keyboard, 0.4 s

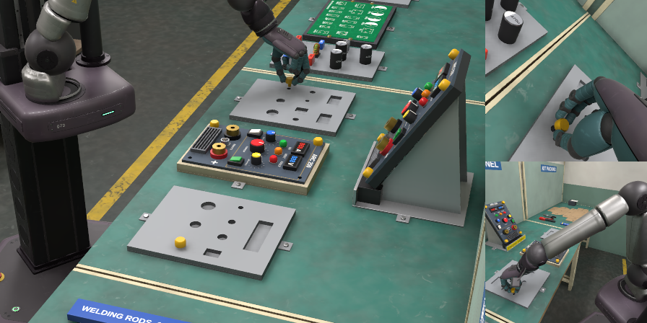R 118 829 1789, 0 100 0, 98 0 -20, 13, tips 15 32 124, 24 59 125, 7 60 125, -10 41 61, -21 39 55. Base. Camera 870, 0 51 86, 100 0 0

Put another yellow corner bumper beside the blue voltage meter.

> r22 s78 e2 x13 ring 0 1 -3 little -1 0 -2
